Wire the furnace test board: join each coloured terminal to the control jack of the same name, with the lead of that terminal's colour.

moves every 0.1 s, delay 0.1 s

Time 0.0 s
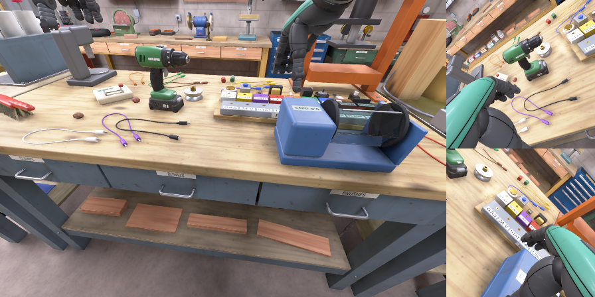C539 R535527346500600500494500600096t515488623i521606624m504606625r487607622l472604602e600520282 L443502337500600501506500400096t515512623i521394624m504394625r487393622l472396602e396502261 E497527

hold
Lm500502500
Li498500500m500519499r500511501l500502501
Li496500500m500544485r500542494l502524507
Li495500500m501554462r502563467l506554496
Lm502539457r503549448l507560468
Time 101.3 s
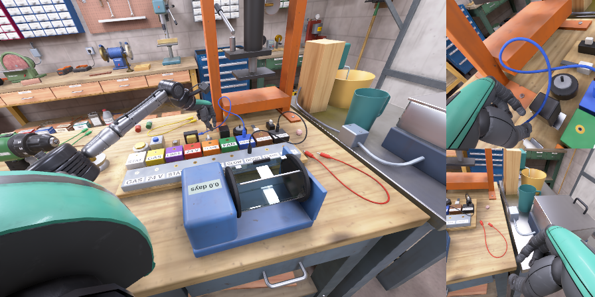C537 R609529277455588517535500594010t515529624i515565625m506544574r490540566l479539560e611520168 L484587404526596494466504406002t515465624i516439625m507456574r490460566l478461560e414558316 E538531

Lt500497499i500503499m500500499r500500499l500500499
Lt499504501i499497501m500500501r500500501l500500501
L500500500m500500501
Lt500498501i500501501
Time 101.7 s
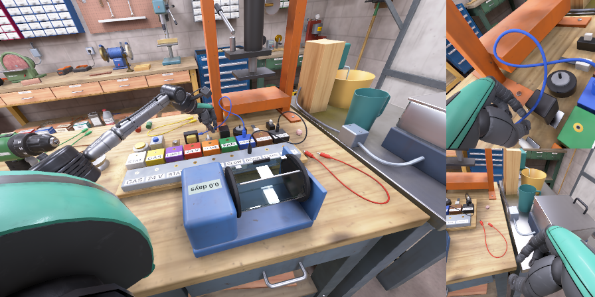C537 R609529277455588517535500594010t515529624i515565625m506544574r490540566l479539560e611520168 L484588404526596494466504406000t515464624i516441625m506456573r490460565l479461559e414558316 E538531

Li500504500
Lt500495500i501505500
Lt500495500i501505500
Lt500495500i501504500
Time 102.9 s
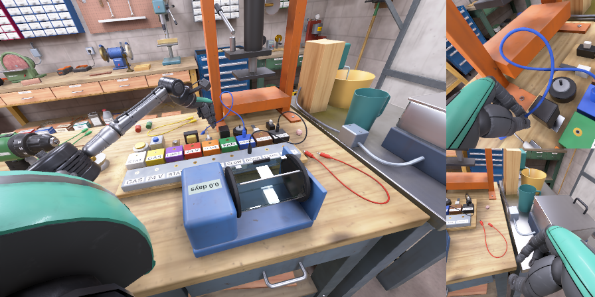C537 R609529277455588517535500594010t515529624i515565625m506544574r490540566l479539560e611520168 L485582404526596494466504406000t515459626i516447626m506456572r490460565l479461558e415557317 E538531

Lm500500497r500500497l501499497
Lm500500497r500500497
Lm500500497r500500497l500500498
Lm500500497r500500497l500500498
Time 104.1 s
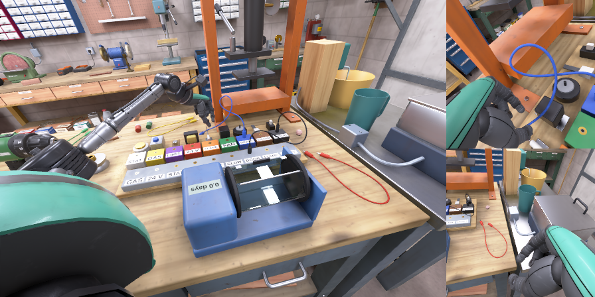C537 R609529277455588517535500594010t515529624i515565625m506544574r490540566l479539560e611520168 L482580404526596494466504406012t515471624i515433625m506456574r490460565l478461558e414555317 E538531

Li500501500
Li500501500l501500501
hold
L500501499t500497500i500502500
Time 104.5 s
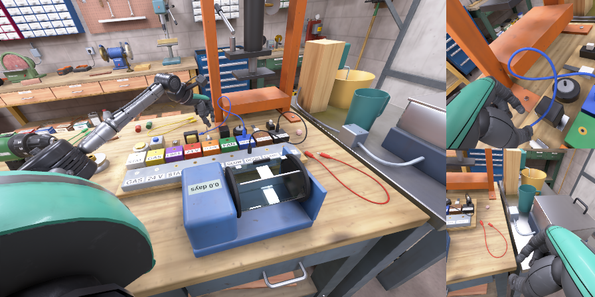C537 R609529277455588517535500594010t515529624i515565625m506544574r490540566l479539560e611520168 L482580404526596494466504406011t515471624i515435625m506456574r490460566l479461560e414555317 E538531

L502506498t500495500i500504500
L504512498t500497499i500502499
L504514498t500493498i501507498m500500498r500500498l500500499
L504512499t500499500i500501500m500500501r500501500l500501500
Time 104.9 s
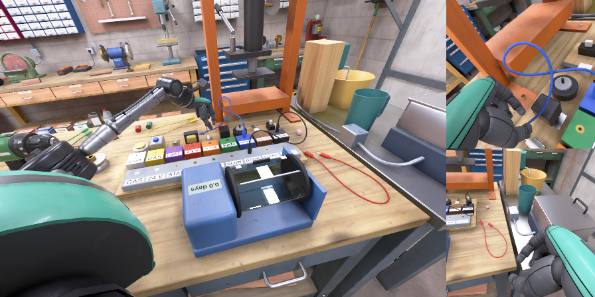C537 R609529277455588517535500594010t515529624i515565625m506544574r490540566l479539560e611520168 L484584404526596494466504406003t515466624i516439624m506456574r490460566l479461559e414556316 E538531

L503510499t500497500i500503500m500500499r500500499l500500499
L502508499t501494498i501506498m500500497r500500497l500500498
L501504499t500502501i500499501m500500501r500500501l500500501
Lt500501500i500499500m500500501r500500501l500500501
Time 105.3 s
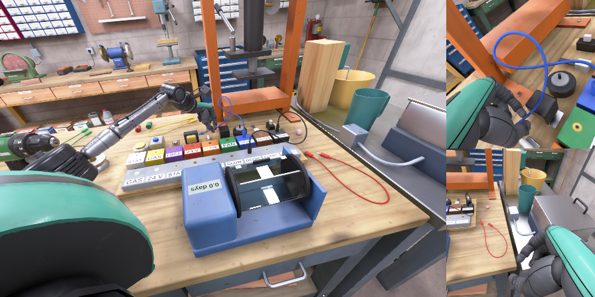C537 R609529277455588517535500594010t515529624i515565625m506544574r490540566l479539560e611520168 L484588403526596494466504406000t516462623i516444623m506456572r490460564l478461558e414557316 E538531

Lt500497499i500502499m500500499r500499499l501500499
Lt500499501i500500501m500500501r500500501l501500500
Lt500499501i500500501r500500501
Lt500499501i500500501
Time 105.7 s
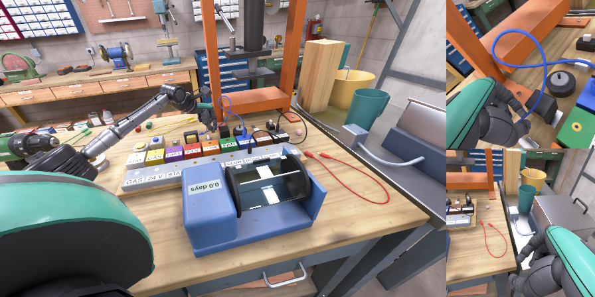C537 R609529277455588517535500594010t515529624i515565625m506544574r490540566l479539560e611520168 L485588403526596494466504406000t515462624i516442625m506457573r490460565l479461559e414557316 E538531

Lt500496500i500504500l500500501
Lt500496500
Lt499496500i500504500
L500499500t500495500i501504500
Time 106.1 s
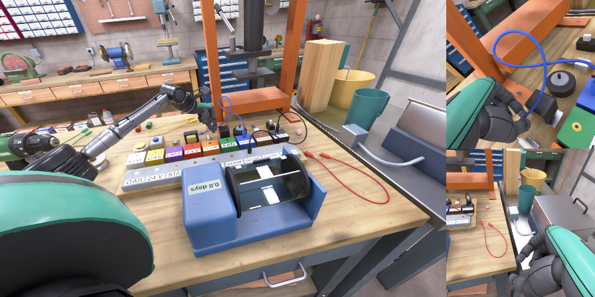C537 R609529277455588517535500594010t515529624i515565625m506544574r490540566l479539560e611520168 L484588403526596494466504406000t515460624i516445626m506457574r490460566l479461560e414557316 E538531

L500494500t500494500i501505500
L500488500i501506499
L500485500t500494499i501508498
L499485501t500493498
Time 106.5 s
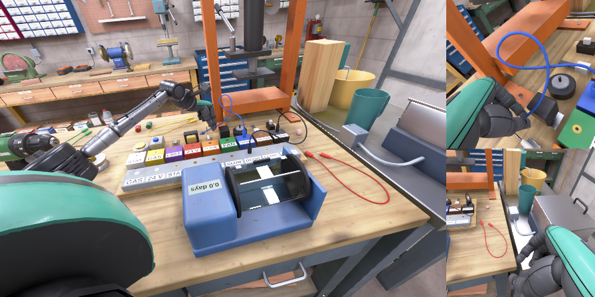C537 R609529277455588517535500594010t515529624i515565625m506544574r490540566l479539560e611520168 L485584403526596494466504406000t515459626i516445627m506457574r490460566l479461560e414556316 E538531

L493487505t500487496i502512496m500500498r500500498l500500498
L485490509t501483494i503516494m500500497r500500497
L479493513i503517494m500500497r500500497l501500497
L476497515m500500497r500500497
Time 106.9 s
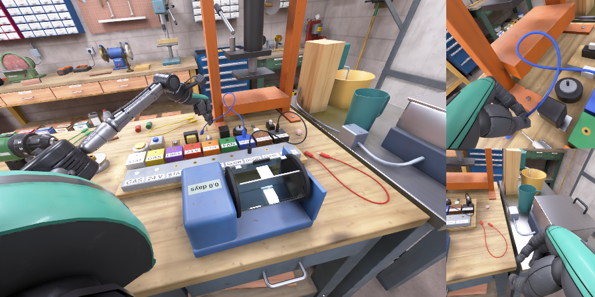C537 R609529277455588517535500594010t515529624i515565625m506544574r490540566l479539560e611520168 L479579407526596494466504406000t517458626i518446627m506456572r490460563l479461557e414555317 E538531

L475502516m500500497r500500497l501499497
L476506516m500500497r500500497
L480513514m500500497r500500497l500500498
L484519510m500500497r500499497l500500498
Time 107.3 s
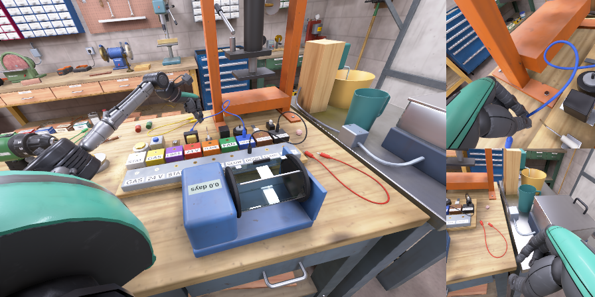C537 R609529277455588517535500594010t515529624i515565625m506544574r490540566l479539560e611520168 L469582413526596494466503406000t517459626i519447626m506456568r490460560l479460554e416555318 E538531

L489520507m500500497l500500498
L493518505i500516494
L497511502t498489496i499510496m500500501r500500501l500500501
Lt499502499i498496500m500500506l500501503
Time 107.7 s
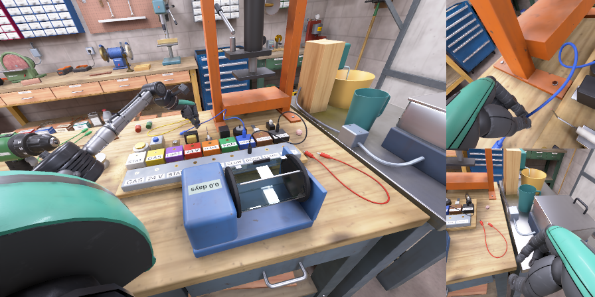C537 R609529277455588517535500594010t515529624i515565625m506544574r490540566l479539560e611520168 L466590415526596494466503406000t516460626i517447626m506456565r490459558l479460553e416558317 E538531

Lt499511499i498487501m500501507r500500505
Lt499511498i498486499m500500506r500501504l500500506
Lt500509498i499487498m500500504l500499504
Lt500504500i500495498r500500502l500500503
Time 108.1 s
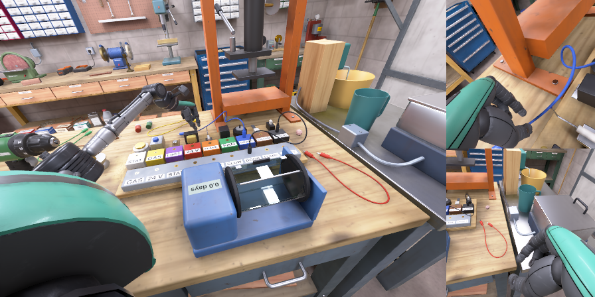C537 R609529277455588517535500594010t515529624i515565625m506544574r490540566l479539560e611520168 L466590415526596494466503406009t515470624i515437625m506457574r491460563l478461559e416557317 E538531

Lt500501500i500498500r500500502
L499498500i500501500
L496488501i500501500r499500502
L494477501
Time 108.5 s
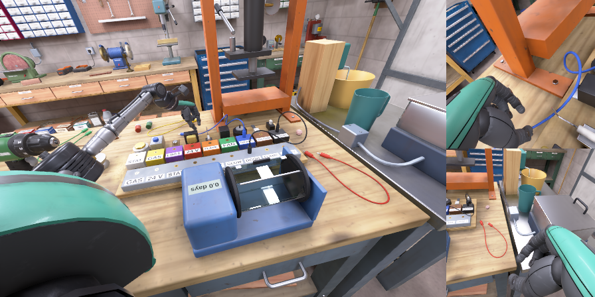C537 R609529277455588517535500594010t515529624i515565625m506544574r490540566l479539560e611520168 L465588415526596494466503406010t515471624i515435625m506457574r490460565l478461560e416557317 E538531

L493470501r500500501
L493468501
L495470501
L496476500
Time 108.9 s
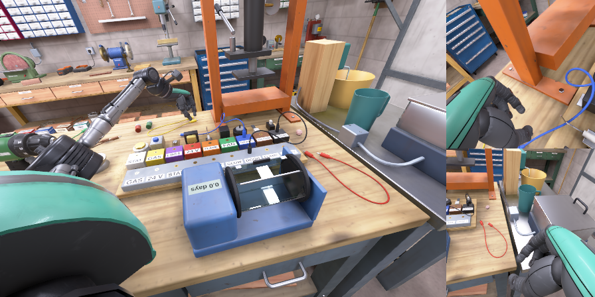C537 R609529277455588517535500594010t515529624i515565625m506544574r490540566l479539560e611520168 L462576416526596494466503406010t515471624i515435625m506457574r490460566l478461560e417554319 E538531

L498486500
hold
hold
hold
